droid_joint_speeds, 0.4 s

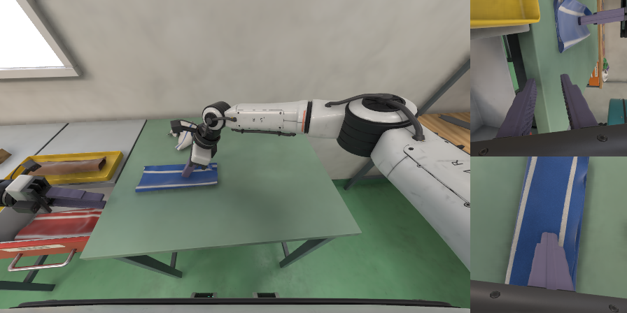R joints 88 1 -102 70 -72 52 -33, 471 170 869, -4 50 -87, 100 9 0, 0. L joints 63 79 -99 61 165 -89 -37, 368 416 865, 7 -91 -41, 3 -41 91, 36. Torso joints 347. Base. Head 0 48. Camera 149 0 1314, 67 0 -74, 0 -100 0

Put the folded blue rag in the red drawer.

[0.01, -0.03, -0.02, 0.04, -0.03, -0.03, 0.07, 1.00, 0.00, 0.00, 0.00, 0.00, 0.00, 0.00, 0.00, 0.72, 0.000, 0.000, 0.000, 0.000, 0.00, 0.00]
